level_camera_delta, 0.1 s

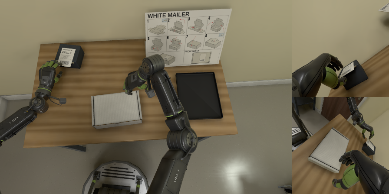R -34 790 329, 21 98 1, -98 21 -4, 60, tips 15 9 124, 21 84 125, 4 84 125, -12 85 122, -28 87 109. L -445 839 475, 8 64 76, -7 77 -64, 30, tips 15 -25 125, 21 -69 125, 4 -70 126, -13 -70 121, -27 -72 109. Base. Camera 938, 0 93 36, 100 0 0

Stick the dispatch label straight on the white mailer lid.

R500500500500500500501t500500500i500499500m500500500r500500500l500500500 L500514513515501498499t500500500i499501500m500499500l500501500 B500500500
